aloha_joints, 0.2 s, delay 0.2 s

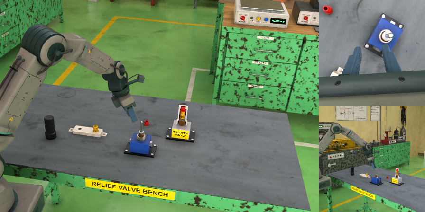R joints 46 32 15 97 -29 36 -132, 527 -371 152, 16 -30 -94, -88 -48 0, 37. Torso joints 549. Camera -742 -533 955, 86 4 -51, 7 -100 5
[0.806, 0.565, 0.260, 1.700, -0.511, 0.635, -2.304, 0.34, 0.549]

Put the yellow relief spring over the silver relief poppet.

[0.639, 0.589, 0.247, 1.798, -0.606, 0.529, -2.196, 0.47, 0.549]
